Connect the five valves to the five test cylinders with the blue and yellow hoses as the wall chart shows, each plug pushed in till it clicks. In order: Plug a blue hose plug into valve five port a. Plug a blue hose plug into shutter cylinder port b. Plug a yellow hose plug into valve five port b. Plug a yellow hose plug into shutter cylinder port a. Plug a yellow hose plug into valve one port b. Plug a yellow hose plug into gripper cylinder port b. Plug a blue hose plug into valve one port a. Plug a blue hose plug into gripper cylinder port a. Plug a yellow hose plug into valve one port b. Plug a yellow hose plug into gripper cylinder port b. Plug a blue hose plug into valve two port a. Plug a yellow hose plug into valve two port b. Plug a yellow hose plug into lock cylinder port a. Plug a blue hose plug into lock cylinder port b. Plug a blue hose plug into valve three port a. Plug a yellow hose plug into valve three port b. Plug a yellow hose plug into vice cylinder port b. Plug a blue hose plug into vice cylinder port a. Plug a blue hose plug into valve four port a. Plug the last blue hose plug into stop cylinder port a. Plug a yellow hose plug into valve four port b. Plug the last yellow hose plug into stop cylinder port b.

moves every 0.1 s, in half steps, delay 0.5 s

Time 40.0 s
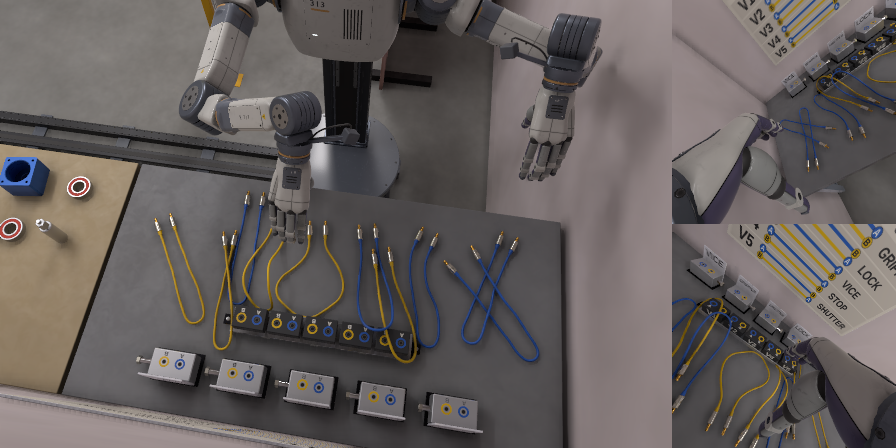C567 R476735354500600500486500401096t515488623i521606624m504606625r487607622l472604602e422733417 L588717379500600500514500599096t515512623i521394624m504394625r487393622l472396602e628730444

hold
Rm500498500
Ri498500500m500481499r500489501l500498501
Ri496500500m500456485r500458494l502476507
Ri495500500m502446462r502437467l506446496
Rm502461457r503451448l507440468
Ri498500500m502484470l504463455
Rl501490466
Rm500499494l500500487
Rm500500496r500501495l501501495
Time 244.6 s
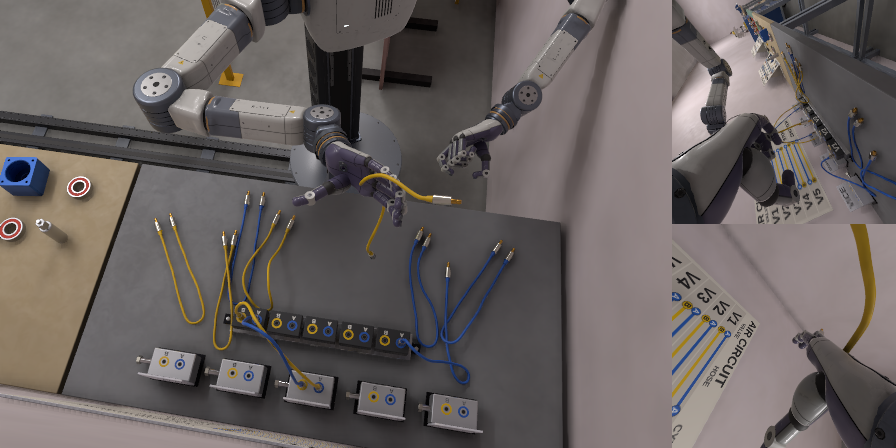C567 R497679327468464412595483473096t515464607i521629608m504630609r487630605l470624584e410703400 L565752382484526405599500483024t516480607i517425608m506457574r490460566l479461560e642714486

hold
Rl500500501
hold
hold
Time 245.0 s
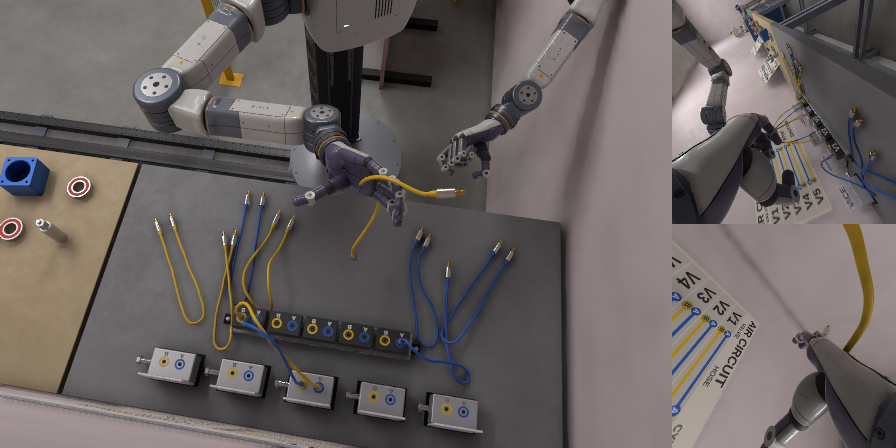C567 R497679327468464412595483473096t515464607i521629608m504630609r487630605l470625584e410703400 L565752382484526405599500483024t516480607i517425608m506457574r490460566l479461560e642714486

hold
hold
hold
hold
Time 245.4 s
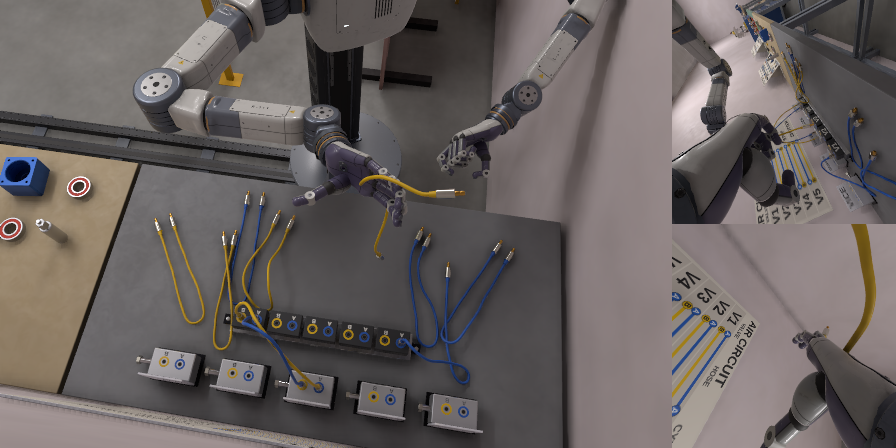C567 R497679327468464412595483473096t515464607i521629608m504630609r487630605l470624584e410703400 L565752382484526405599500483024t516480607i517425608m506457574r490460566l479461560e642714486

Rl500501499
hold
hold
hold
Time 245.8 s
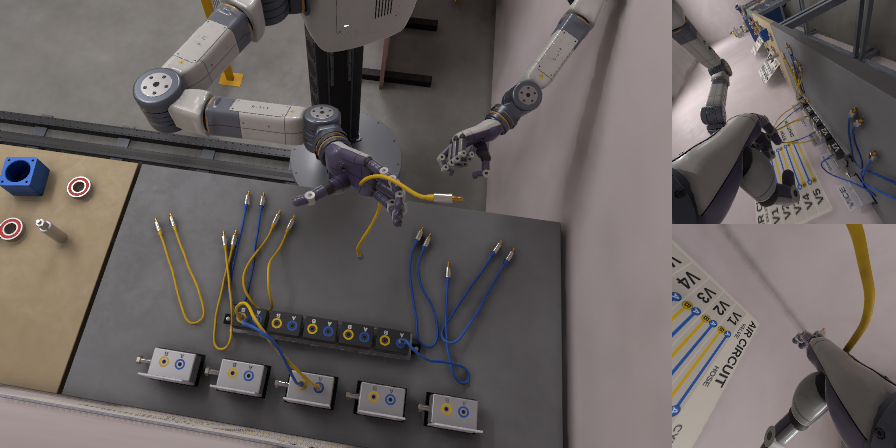C567 R497679327468464412595483473096t515464607i521629608m504630609r487630605l470624585e410703400 L565752382484526405599500483024t516480607i517425608m506457574r490460566l479461560e642714486

hold
hold
hold
Rl500499501
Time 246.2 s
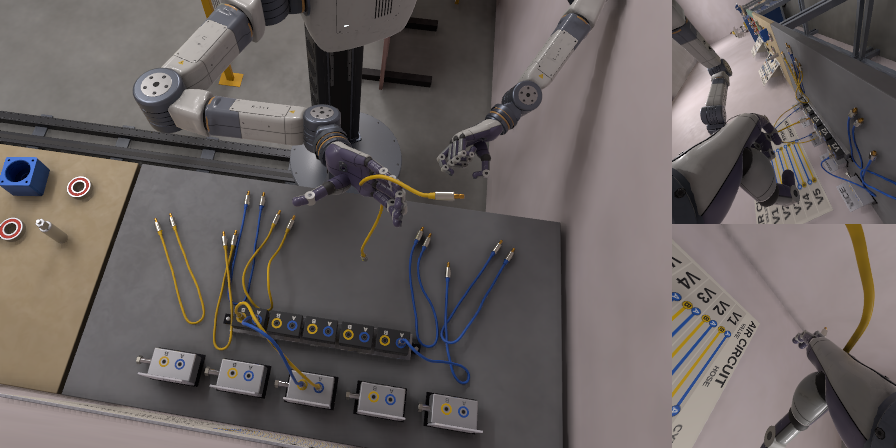C567 R497679327468464412595483473096t515464607i521629608m504630609r487630605l469625584e410703400 L565752382484526405599500483024t516480607i517425608m506457574r490460566l479461560e642714486

hold
hold
hold
Rl500501499
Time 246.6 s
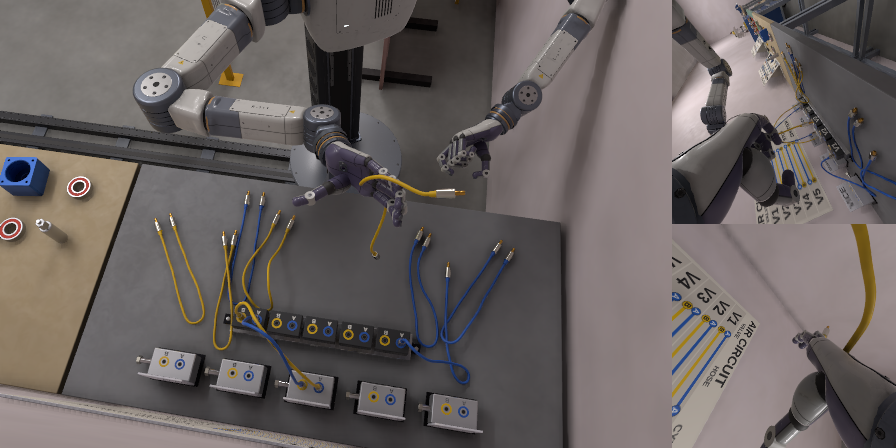C567 R497679327468464412595483473096t515464607i521629608m504630609r487630605l469625584e410703400 L565752382484526405599500483024t516480607i517425608m506457574r490460566l479461560e642714486

hold
hold
hold
hold
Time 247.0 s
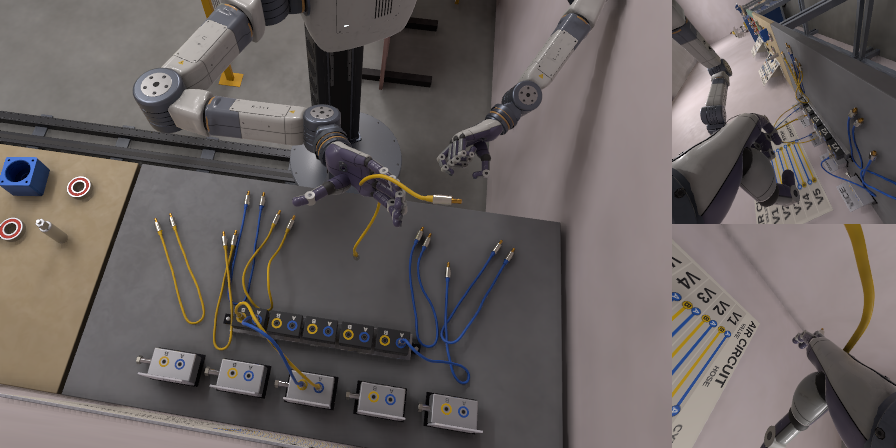C567 R497679327468464412595483473096t515464607i521629608m504630609r487630605l470624585e410703400 L565752382484526405599500483024t516480607i517425608m506457574r490460566l479461560e642714486

hold
hold
hold
hold
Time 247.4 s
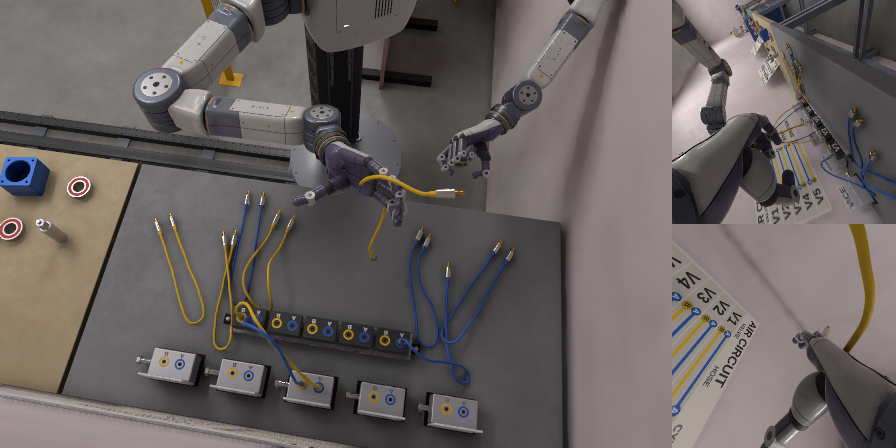C567 R497679327468464412595483473096t515464607i521629608m504630609r487630605l469625584e410703400 L565752382484526405599500483024t516480607i517425608m506457574r490460566l479461560e642714486

hold
hold
hold
hold
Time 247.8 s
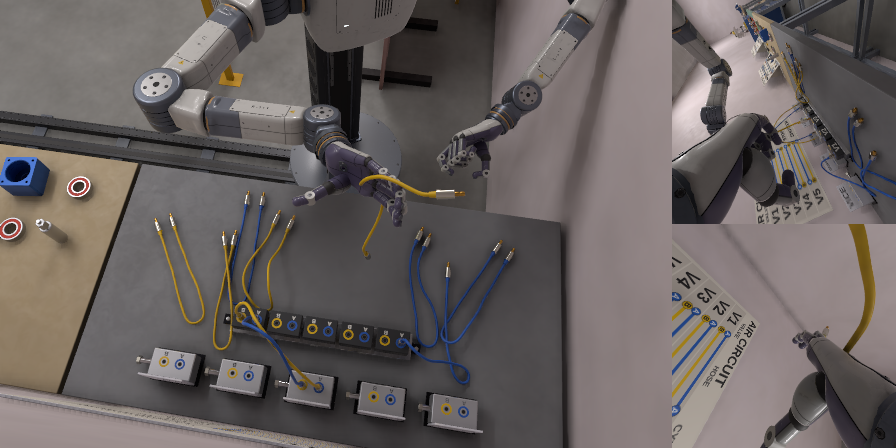C567 R497679327468464412595483473096t515464607i521629608m504630609r487630605l470625584e410703400 L565752382484526405599500483024t516480607i517425608m506457574r490460566l479461560e642714486

Rl500499500
hold
hold
Rl500501500
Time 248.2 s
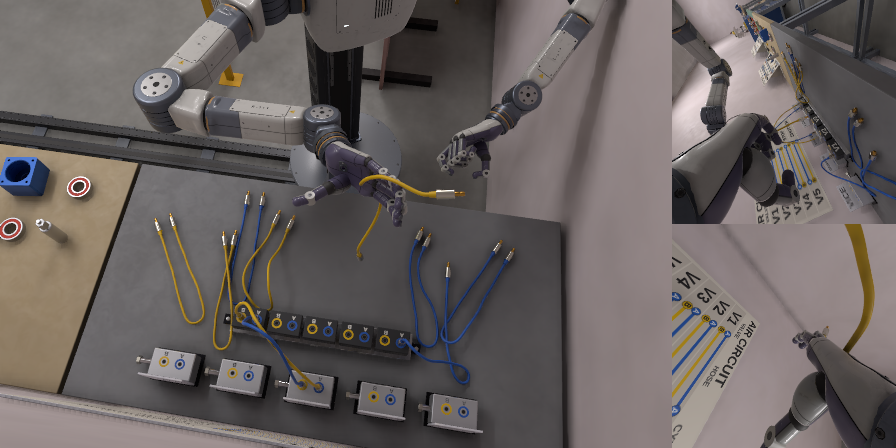C567 R497679327468464412595483473096t515464607i521629608m504630609r487630605l470625584e410703400 L565752382484526405599500483024t516480607i517425608m506457574r490460566l479461560e642714486

hold
hold
hold
hold
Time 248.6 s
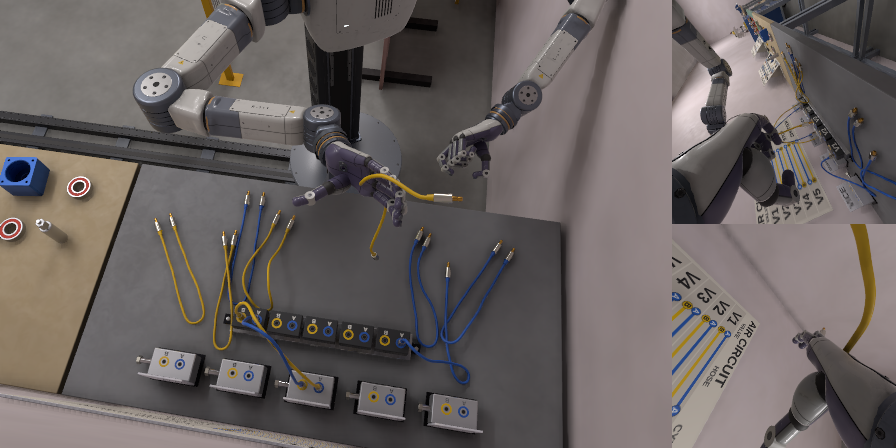C567 R497679327468464412595483473096t515464607i521629608m504630609r487630605l470623585e410703400 L565752382484526405599500483024t516480607i517425608m506457574r490460566l479461560e642714486

hold
hold
hold
hold
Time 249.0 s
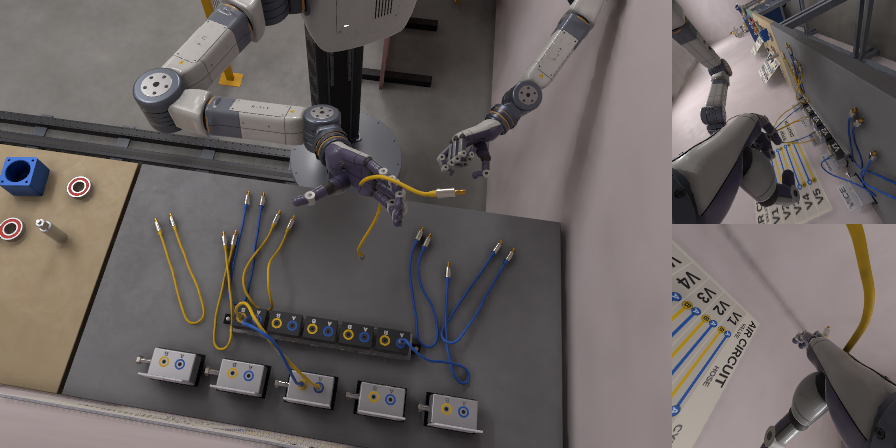C567 R497679327468464412595483473096t515464607i521629608m504630609r487630605l470624584e410703400 L565752382484526405599500483024t516480607i517425608m506457574r490460566l479461560e642714486

hold
L484502493500502500500t500503500i500498500
L463504485500504500500
L440508476500508500500
